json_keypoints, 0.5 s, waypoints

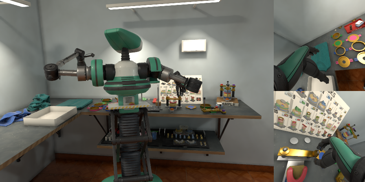R 310 -505 119, 0 0 -100, 68 -74 0, 36, tips 15 22 124, 23 72 125, 6 73 125, -10 40 62, -22 40 55. L 398 333 336, 0 1 -100, -100 -1 0, 96, tips 15 12 123, 21 -106 124, 4 -106 125, -13 -107 122, -28 -104 102. Base. Camera -1461 141 523, 97 -14 -19, -15 -99 -3
{"right": {"points": [310.0, -505.0, 239.1, 290.8, -484.1, 119.2, 328.5, -525.2, 119.0], "thumb": [15.0, 21.9, 124.4], "index": [23.4, 72.2, 125.0], "middle": [6.5, 73.0, 125.4], "ring": [-9.8, 40.4, 61.7], "little": [-21.6, 40.0, 54.9]}, "left": {"points": [398.1, 331.2, 456.0, 339.6, 332.1, 336.2, 455.6, 333.1, 335.7], "thumb": [15.1, 12.0, 123.1], "index": [21.1, -105.7, 124.2], "middle": [4.0, -106.2, 125.3], "ring": [-12.5, -106.9, 121.6], "little": [-28.1, -104.4, 102.2]}, "base": [0.0, 0.0, 0.000]}

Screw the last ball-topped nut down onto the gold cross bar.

{"right": {"points": [308.3, -508.5, 240.5, 282.4, -514.3, 120.4, 335.0, -502.6, 120.6], "thumb": [15.2, 22.2, 124.4], "index": [23.4, 70.7, 125.1], "middle": [6.5, 71.3, 125.3], "ring": [-9.8, 40.8, 65.2], "little": [-21.0, 38.9, 59.4]}, "left": {"points": [398.1, 332.1, 455.2, 340.0, 332.1, 335.2, 456.0, 332.1, 335.1]}, "base": [0.0, 0.5, 0.000]}
